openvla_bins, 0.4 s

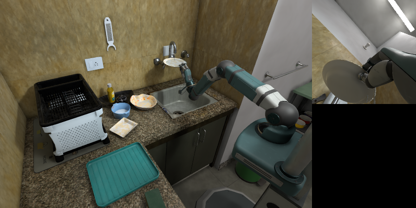R 182 -276 1269, -44 -68 59, 8 -68 -73, 0, tips 16 47 121, 20 58 125, 2 57 126. Base. Camera 762, 1 -82 -57

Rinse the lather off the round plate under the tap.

126 128 127 127 127 128 0 128 128 128 128 128 128 128 128 128 128 128 128
